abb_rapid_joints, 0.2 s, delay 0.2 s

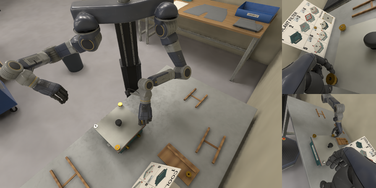R joints 107 70 -69 95 110 -109 -80, 266 -436 322, 0 -1 -100, 26 97 -1, 40, tips 15 19 124, 21 74 126, 4 74 125, -13 75 122, -28 76 109. L joints 31 29 -90 102 2 -76 49, 411 -19 128, 0 0 -100, -95 30 0, 7, tips 4 -31 124, 27 -62 125, 6 -44 69, -10 -42 62, -22 -40 56. Torso joints 754. Base. Camera 855 -88 916, -64 10 -76, 22 97 -5
T_ROB_R: MoveAbsJ [106.7,70.1,-69.3,94.8,109.5,-109.1,-80.2], vmax, fine, tool0;
T_ROB_R: g_MoveTo 39.7;
T_ROB_R: Set_thumb [15.0,19.2,124.4];
T_ROB_R: Set_index [21.3,74.2,125.6];
T_ROB_R: Set_middle [4.3,73.6,125.4];
T_ROB_R: Set_ring [-13.0,74.7,122.0];
T_ROB_R: Set_little [-27.6,76.1,109.3];
T_ROB_L: MoveAbsJ [30.6,29.1,-90.5,102.4,1.8,-75.6,49.3], vmax, fine, tool0;
T_ROB_L: g_MoveTo 7.2;
T_ROB_L: Set_thumb [3.6,-30.9,123.9];
T_ROB_L: Set_index [26.8,-61.9,125.1];
T_ROB_L: Set_middle [6.2,-44.2,69.5];
T_ROB_L: Set_ring [-10.1,-42.0,61.6];
T_ROB_L: Set_little [-21.7,-40.4,55.7];
Set_torso [754.5];
Set_base [0.0,0.0,0.0];

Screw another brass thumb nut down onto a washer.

T_ROB_R: g_MoveTo 39.8;
T_ROB_R: Set_thumb [15.2,19.0,124.4];
T_ROB_R: Set_index [21.3,73.7,125.6];
T_ROB_R: Set_middle [4.3,73.5,125.3];
T_ROB_R: Set_little [-28.0,76.6,109.3];
T_ROB_L: MoveAbsJ [30.6,29.1,-90.5,102.3,1.9,-75.5,49.3], vmax, fine, tool0;
T_ROB_L: g_MoveTo 6.4;
T_ROB_L: Set_thumb [-3.1,-30.7,124.2];
T_ROB_L: Set_index [33.0,-60.7,124.5];
T_ROB_L: Set_middle [6.2,-44.3,69.1];
T_ROB_L: Set_ring [-10.2,-42.0,61.7];
T_ROB_L: Set_little [-20.9,-40.5,55.0];
